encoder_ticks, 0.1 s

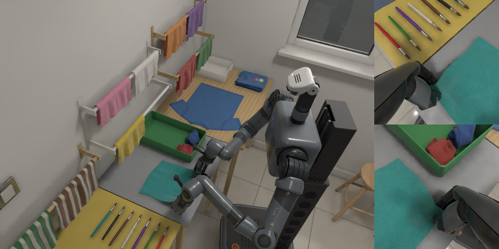R joints 18 16 -54 115 12 -104 161, 451 28 36, 28 60 -75, 4 -79 -62, 0, tips 16 45 120, 24 58 124, 6 58 124, -13 54 121. L joints 10 42 -22 117 44 -89 102, 507 197 41, -10 -67 -74, -47 -62 63, 0, tips 17 -44 120, 24 -57 124, 6 -56 124, -13 -52 121. Torso joints 617. Base. Camera 465 1039 1346, 4 -73 -68, -99 -12 7
2251,2225,1437,3359,2180,863,3876,0,16,45,120,24,58,124,6,58,124,-13,54,121,2156,2529,1797,3376,2552,1040,3208,0,17,-44,120,24,-57,124,6,-56,124,-13,-52,121,617,0,0,2048

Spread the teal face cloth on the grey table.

2237,2221,1434,3362,2184,864,3879,0,20,68,108,24,41,117,6,49,120,-13,53,121,2146,2534,1795,3380,2554,1031,3208,0,21,-66,109,23,-40,116,6,-49,120,-13,-53,121,617,0,0,2048
